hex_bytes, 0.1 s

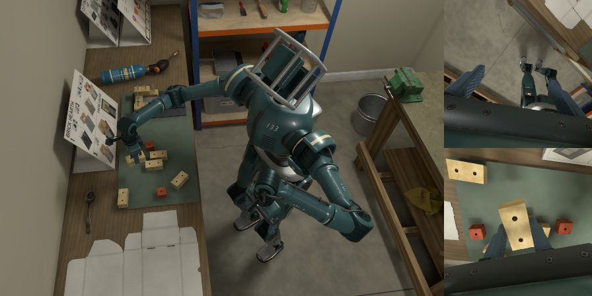R -350 1330 926, -1 100 0, -45 0 89, 38. L 146 1101 541, 0 100 0, -56 0 83, 110. Base. Camera 1478, 2 80 59, 100 -2 0

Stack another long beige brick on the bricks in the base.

76093C8007F68056F8BE3800800800800800800000800800800
